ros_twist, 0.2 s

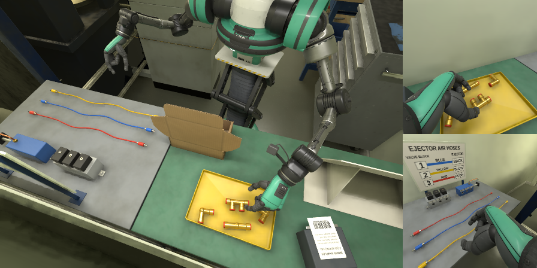R 419 -421 199, 37 44 -82, 77 -64 0, 25, tips 15 19 125, 15 74 126, 6 43 74, -10 41 66, -21 39 59. L 583 312 102, 14 -50 -85, -97 -26 -1, 29, tips 15 -16 125, 15 -77 125, 7 -44 74, -10 -40 66, -22 -39 59. Base. Camera 817 303 783, -44 -33 -84, -55 83 -3

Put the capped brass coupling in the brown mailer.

right_twist: {linear: {x: 0.000, y: 0.000, z: 0.000}, angular: {x: 0.00, y: 0.00, z: 0.00}}
right_gripper: {position: 0.024}
right_thumb: {thumb_x: 0.000, thumb_y: 0.000, thumb_z: 0.000}
right_index: {index_x: 0.000, index_y: 0.000, index_z: 0.000}
right_middle: {middle_x: 0.000, middle_y: 0.000, middle_z: 0.000}
right_ring: {ring_x: 0.000, ring_y: 0.000, ring_z: 0.000}
right_little: {little_x: 0.000, little_y: 0.000, little_z: 0.000}
left_twist: {linear: {x: 0.188, y: 0.064, z: -0.092}, angular: {x: -0.03, y: 0.05, z: 0.47}}
left_gripper: {position: 0.029}
left_thumb: {thumb_x: 0.000, thumb_y: 0.000, thumb_z: 0.000}
left_index: {index_x: 0.000, index_y: 0.000, index_z: 0.000}
left_middle: {middle_x: 0.000, middle_y: 0.000, middle_z: 0.000}
left_ring: {ring_x: 0.000, ring_y: 0.000, ring_z: 0.000}
left_little: {little_x: 0.000, little_y: 0.000, little_z: 0.000}
cmd_vel: {linear: {x: 0.000, y: 0.000}, angular: {z: 0.00}}
